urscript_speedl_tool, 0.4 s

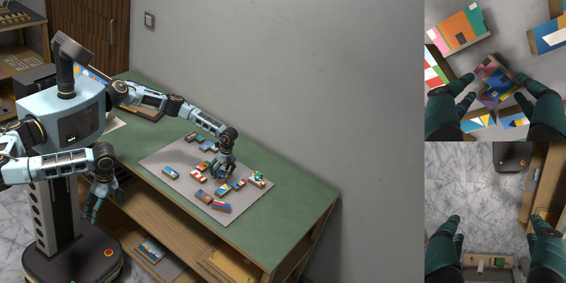R -212 1010 923, 0 100 0, 57 0 82, 112, tips 19 -66 131, 19 66 131, -19 66 131, -19 -66 131. L 230 1259 1450, 0 100 0, 89 0 46, 68, tips 19 42 131, 19 -42 131, -19 -42 131, -19 42 131. Base. Camera 1301, 9 59 80, 99 -15 0

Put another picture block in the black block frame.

speedl(in_tool([0.000, 0.000, 0.001, 0.00, 0.00, 0.00]), a=5) # right
rq_move(0) # right
set_thumb([0.000, 0.000, 0.000]) # right
set_index([0.000, 0.000, 0.000]) # right
set_middle([0.000, 0.000, 0.000]) # right
set_ring([0.000, 0.000, 0.000]) # right
speedl(in_tool([-0.001, 0.000, 0.005, 0.00, 0.00, 0.00]), a=5) # left
rq_move(99) # left
set_thumb([0.000, 0.000, 0.000]) # left
set_index([0.000, 0.000, 0.000]) # left
set_middle([0.000, 0.000, 0.000]) # left
set_ring([0.000, 0.000, 0.000]) # left
set_base([0.000, 0.000, 0.000])
